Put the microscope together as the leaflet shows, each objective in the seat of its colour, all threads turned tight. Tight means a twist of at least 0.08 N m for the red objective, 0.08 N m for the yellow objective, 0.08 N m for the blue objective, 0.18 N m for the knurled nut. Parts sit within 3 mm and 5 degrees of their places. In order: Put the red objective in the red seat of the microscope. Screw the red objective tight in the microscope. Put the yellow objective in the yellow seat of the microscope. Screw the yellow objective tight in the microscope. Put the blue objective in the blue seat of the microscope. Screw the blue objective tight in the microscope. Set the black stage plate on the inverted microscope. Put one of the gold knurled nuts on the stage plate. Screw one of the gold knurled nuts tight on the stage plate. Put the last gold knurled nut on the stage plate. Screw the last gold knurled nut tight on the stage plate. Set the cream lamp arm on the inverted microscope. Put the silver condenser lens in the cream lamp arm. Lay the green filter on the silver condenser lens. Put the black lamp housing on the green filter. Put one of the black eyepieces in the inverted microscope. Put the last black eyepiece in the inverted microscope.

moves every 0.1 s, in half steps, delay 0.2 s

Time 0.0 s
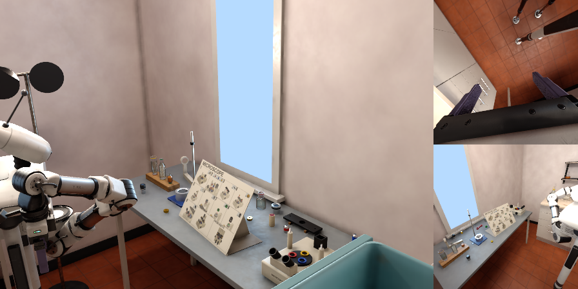C520 R374672508500600500461500592110e415658576

hold
R500496500
R500488500e500488500
R500478500e500476500
R500466500e502464501
R500456500e500458500
R500444500e497450498
R500444500e496450499
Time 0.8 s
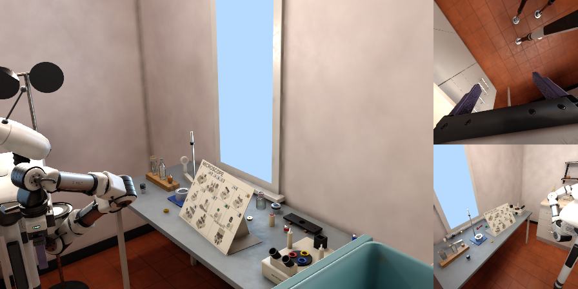C520 R374667508500600500461500592110e415651576

R500452500e498454499
R500458500e500456500
R500458500e500456500
R500456500e500456500
R500456500e500456500
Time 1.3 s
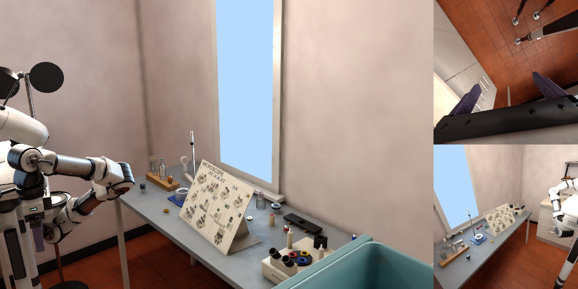C520 R374654508500600500461500592110e414639575

R500456500e500456500
R500458500e500456500
R500458500e500456500
R500456500e500456500
R500456500e500456500
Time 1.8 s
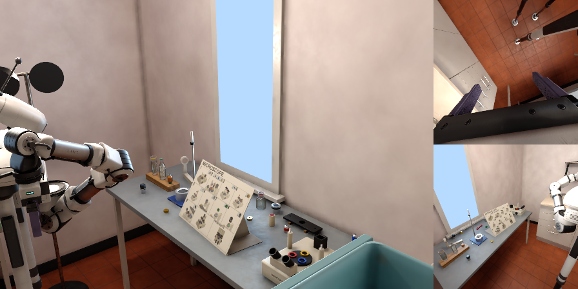C520 R374642508500600500461500592110e414628575

R500456500e500456500
R500458500e500456500
R500458500e500458500
R500458500e500458500
R500458500e500458500
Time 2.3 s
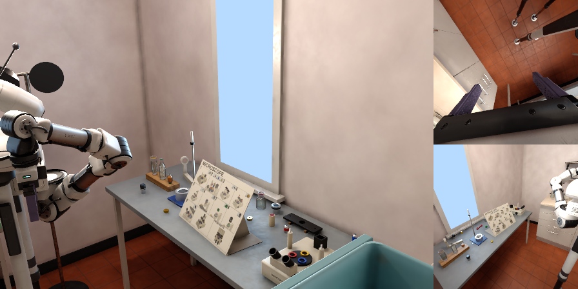C520 R374631508500600500461500592110e414617575

R500462500e503460500
R500472500e506466502
R500486500e504478501
hold
hold
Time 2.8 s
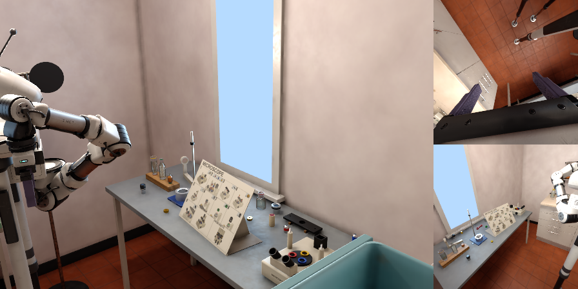C520 R374623508500600500461500592110e415608576

hold
hold
R500498500
R503498500500498500500
R512502504500490500500
R526504509500478500460
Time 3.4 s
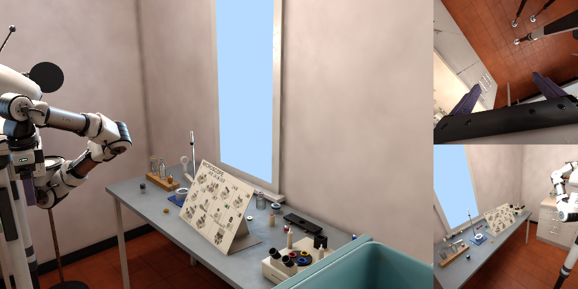C520 R374623508500600500460500592110e415608576

R550510517500456500460
R572518523500434500460
R595528533500410500500e519504579
R607536537500396500460e520512581
R609546538500394500460e528530570
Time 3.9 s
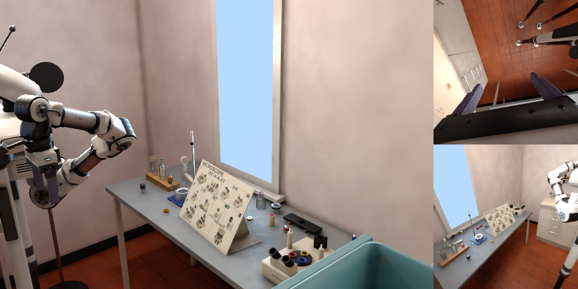C520 R391628513500600500419500559080e418608588

R600552533500402500472e523528564
R579552528500422500500
R557546520500444500500
R532536511500468500500
R516522505500486500500
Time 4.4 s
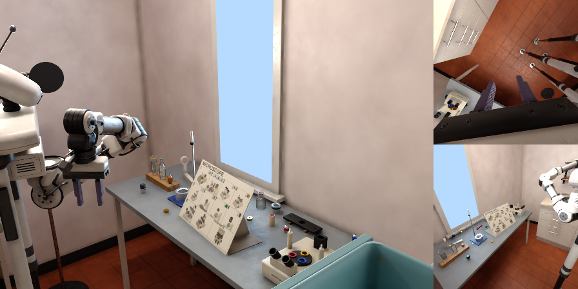C520 R410639520500600500400500497045e422613603

R504510501
hold
hold
R500500500
hold
B502501501
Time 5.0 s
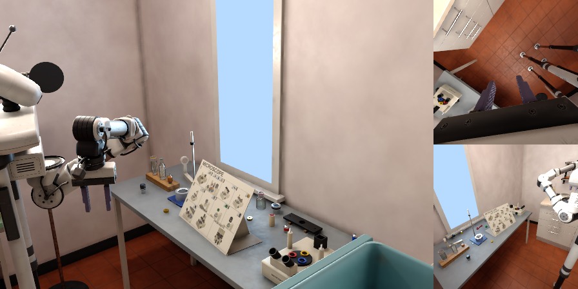C520 R412642521500600500400500491045e423614605

B507502502
B516505505
B525508508
B534512512
B542514514
B549516516
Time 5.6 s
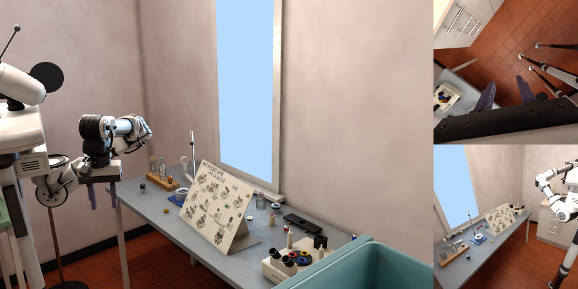C520 R420642529500600500401500489045e429614614

B555518518
B560521521
B565523522
B569524523
B571524524
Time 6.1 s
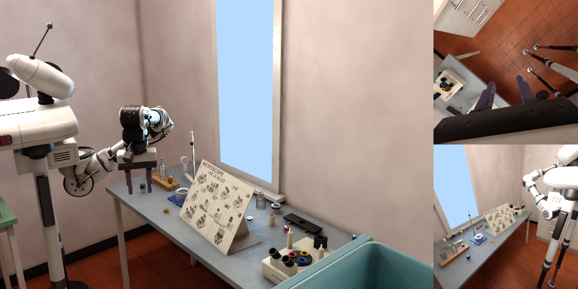C520 R442642554500600500401500483045e448614643

B572524525
B572525524
B571525524
B569524523
B566522522
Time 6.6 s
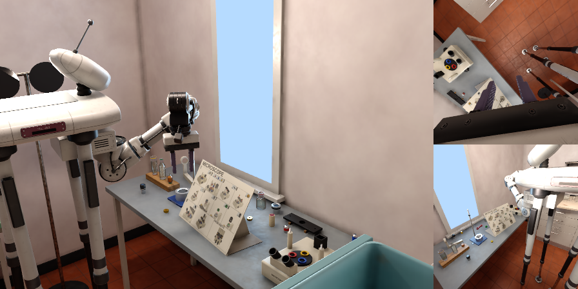C520 R471642593500600500403500475045e470614682

B562521521
B556519519
B550517517
B543514514
B536512512
